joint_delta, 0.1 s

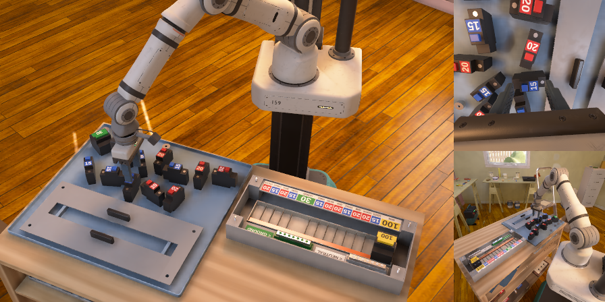R joints 41 49 84 1 46 -127, 528 -409 905, 0 0 -100, 100 -8 0, 52. Torso joints 556. Base. Camera 1563 72 2003, -72 -14 -68, -18 98 -2

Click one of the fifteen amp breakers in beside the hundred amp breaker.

R509514486497498493500 B500500500
